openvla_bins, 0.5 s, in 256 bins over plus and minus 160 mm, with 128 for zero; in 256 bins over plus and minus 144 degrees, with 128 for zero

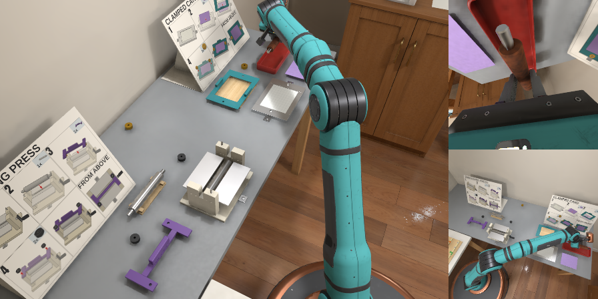R 211 -442 1588, 21 15 97, -89 -38 25, 27. Camera 1795, -1 -67 -75

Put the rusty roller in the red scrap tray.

130 132 142 128 128 128 1
